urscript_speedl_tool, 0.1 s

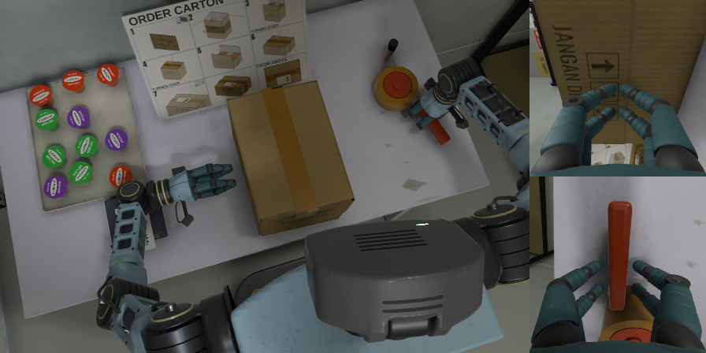R 419 1218 489, 0 100 1, -84 0 -54, 40, tips 19 -28 131, 19 28 131, -19 28 131, -19 -28 131. L -87 1131 302, 97 0 25, 0 100 0, 4, tips 19 10 131, 19 -10 131, -19 -10 131, -19 10 131. Base. Camera 1250, 0 97 26, 100 0 0

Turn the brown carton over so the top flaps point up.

speedl(in_tool([0.001, 0.007, -0.047, 0.00, 0.00, 0.00]), a=5) # right
rq_move(164) # right
set_thumb([0.000, 0.000, 0.000]) # right
set_index([0.000, 0.000, 0.000]) # right
set_middle([0.000, 0.000, 0.000]) # right
set_ring([0.000, 0.000, 0.000]) # right
speedl(in_tool([0.000, 0.000, 0.000, 0.00, 0.00, 0.00]), a=5) # left
rq_move(245) # left
set_thumb([0.000, 0.000, 0.000]) # left
set_index([0.000, 0.000, 0.000]) # left
set_middle([0.000, 0.000, 0.000]) # left
set_ring([0.000, 0.000, 0.000]) # left
set_base([0.000, 0.000, 0.00])
